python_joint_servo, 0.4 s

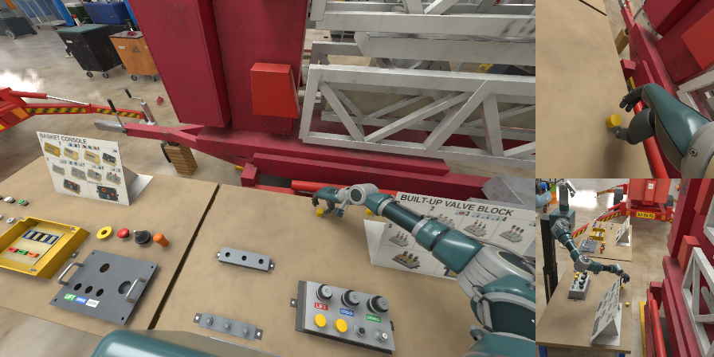R joints 55 44 -81 78 86 -35 -28, 583 -138 59, 1 1 -100, 61 79 1, 37, tips 15 21 124, 24 73 125, 6 73 125, -10 40 66, -21 39 59. Torso joints 865. Base. Camera 131 11 733, 64 13 -76, 19 -98 0
arm.servo_j([0.965, 0.769, -1.410, 1.363, 1.494, -0.611, -0.488])
arm.gripper.move(0.037)
arm.move_thumb(0.015, 0.021, 0.124)
arm.move_index(0.024, 0.073, 0.125)
arm.move_middle(0.006, 0.073, 0.125)
arm.move_ring(-0.010, 0.040, 0.066)
arm.move_little(-0.021, 0.039, 0.059)
torso.move(0.865)
base.move(0.000, 0.000, 0.000)

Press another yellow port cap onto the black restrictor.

arm.servo_j([0.950, 0.761, -1.409, 1.346, 1.497, -0.599, -0.506])
arm.gripper.move(0.038)
arm.move_little(-0.022, 0.040, 0.058)
